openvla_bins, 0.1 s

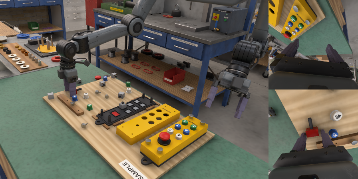R -305 7 1101, -5 88 47, 58 40 -71, 52. L 307 69 796, -35 94 1, 94 35 -5, 94. Base. Camera 565, 5 -88 -47

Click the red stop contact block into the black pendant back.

128 128 128 128 128 128 32 128 128 128 128 128 128 255 128 128 128
